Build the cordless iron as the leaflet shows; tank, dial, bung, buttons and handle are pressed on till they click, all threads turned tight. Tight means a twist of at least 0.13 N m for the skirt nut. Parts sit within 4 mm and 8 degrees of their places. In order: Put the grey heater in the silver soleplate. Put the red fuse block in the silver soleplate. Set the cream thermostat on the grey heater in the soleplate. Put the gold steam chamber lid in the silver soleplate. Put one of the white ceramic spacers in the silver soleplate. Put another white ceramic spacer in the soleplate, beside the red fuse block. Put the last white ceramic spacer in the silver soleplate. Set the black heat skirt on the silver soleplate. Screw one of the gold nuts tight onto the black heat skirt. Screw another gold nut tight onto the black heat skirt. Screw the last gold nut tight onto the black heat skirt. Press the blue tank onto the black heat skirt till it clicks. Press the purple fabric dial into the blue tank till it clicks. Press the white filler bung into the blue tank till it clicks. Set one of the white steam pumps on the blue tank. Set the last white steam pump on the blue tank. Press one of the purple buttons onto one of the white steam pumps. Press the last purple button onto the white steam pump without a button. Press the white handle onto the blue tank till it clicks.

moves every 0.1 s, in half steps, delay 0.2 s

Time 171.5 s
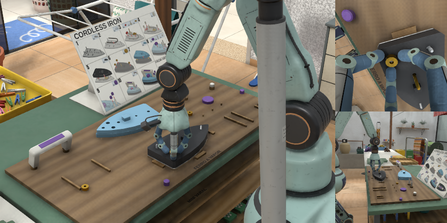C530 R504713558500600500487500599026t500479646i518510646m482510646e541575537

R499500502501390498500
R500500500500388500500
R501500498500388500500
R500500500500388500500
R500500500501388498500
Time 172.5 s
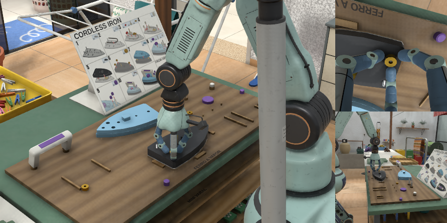C530 R504713558500600500421500439026t500479646i518510646m482510646e541575537

R500502500503390499500
R500500500500390500500
R500500500500390500500
R500500500500388500500
R500500500500396500500
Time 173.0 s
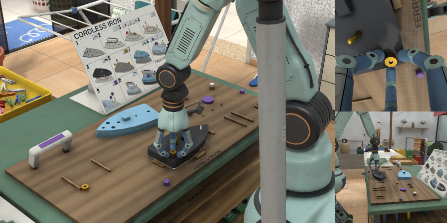C530 R504713558500600500512500401026t500479646i518510646m482510646e541575537

R500500500500434500500
hold
hold
hold
Rt500504500i497498500m504498500
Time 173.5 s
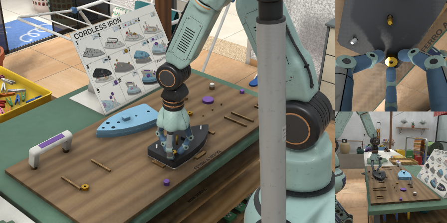C530 R504713558500600500574500433026t500479646i518510646m482510646e541575537

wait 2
Rt500503500i497498500m503498500
Rt500502499i498499499m503499499
Rt500505498i494497497m507496497
Rt500509496i489494494m511494494
Rt500509496i488494494m511493494
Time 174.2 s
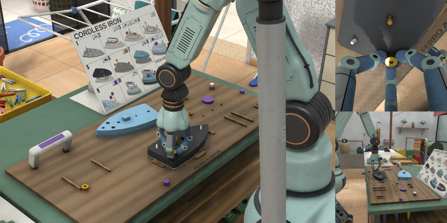C530 R504713558500600500574500432016t500483646i515508646m487508646e541575537

R502500501500524500500t500510495i488493494m511493493
R502498501500568500500t500509496
R500498500500600500500
R500498500500610500500i489495495
R500498500500612500500m511493494
R500500500500612500500
